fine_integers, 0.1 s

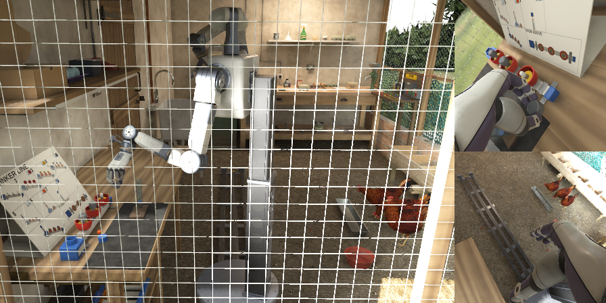R 300 -251 1350, 38 -8 -92, -61 -77 -18, 96, tips 15 -12 123, 21 106 124, 4 106 125, -13 107 122, -28 104 102. L 451 377 950, 0 -1 -100, -14 -99 1, 21, tips 15 -28 124, 24 -65 125, 6 -63 125, -10 -42 57, -22 -41 51. Base. Camera -456 1618 1571, 29 -91 -31, -95 -31 1
30021,-25108,134977,-28451,10339,-6046,9600,1496,-1205,12306,2110,10564,12424,396,10632,12533,-1254,10668,12163,-2813,10437,10222,45094,37735,95000,31220,-2185,60,2065,1515,-2813,12438,2415,-6468,12527,645,-6289,12537,-987,-4155,5674,-2182,-4111,5148,0,0,0

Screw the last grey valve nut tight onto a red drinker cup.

30019,-25120,134974,-28451,10341,-6044,9600,1492,-1200,12307,2112,10562,12425,393,10631,12533,-1256,10666,12164,-2814,10435,10224,45586,41968,96700,31345,135,-42,561,1535,-3995,12136,2344,-6027,12420,637,-5690,12245,-994,-4207,5577,-2149,-4117,5128,-1,1,0
